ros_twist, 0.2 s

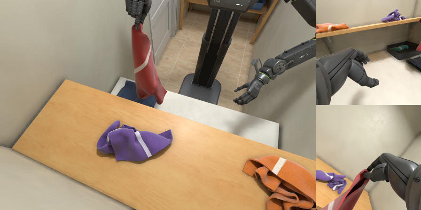R 674 -237 693, 70 -1 -72, 72 0 70, 0, tips 13 37 104, 13 49 107, 5 38 53, -8 36 47, -18 35 42. L 551 174 312, 21 -58 -79, -98 -6 -21, 57, tips 13 -4 104, 17 -74 105, 3 -74 106, -11 -75 102, -23 -76 91. Base. Camera 1051 -2 1009, -40 -22 -89, -37 93 -6

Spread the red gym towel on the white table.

right_twist: {linear: {x: 0.002, y: 0.000, z: -0.001}, angular: {x: 0.00, y: 0.00, z: 0.00}}
right_gripper: {position: 0.000}
right_thumb: {thumb_x: 0.000, thumb_y: 0.000, thumb_z: 0.000}
right_index: {index_x: 0.000, index_y: 0.000, index_z: 0.000}
right_middle: {middle_x: 0.000, middle_y: 0.000, middle_z: 0.000}
right_ring: {ring_x: 0.000, ring_y: 0.000, ring_z: 0.000}
right_little: {little_x: 0.000, little_y: 0.000, little_z: 0.000}
left_twist: {linear: {x: 0.000, y: 0.000, z: 0.000}, angular: {x: 0.00, y: 0.00, z: 0.00}}
left_gripper: {position: 0.057}
left_thumb: {thumb_x: 0.000, thumb_y: 0.000, thumb_z: 0.000}
left_index: {index_x: 0.000, index_y: 0.000, index_z: 0.000}
left_middle: {middle_x: 0.000, middle_y: 0.000, middle_z: 0.000}
left_ring: {ring_x: 0.000, ring_y: 0.000, ring_z: 0.000}
left_little: {little_x: 0.000, little_y: 0.000, little_z: 0.000}
cmd_vel: {linear: {x: 0.000, y: 0.000}, angular: {z: 0.00}}
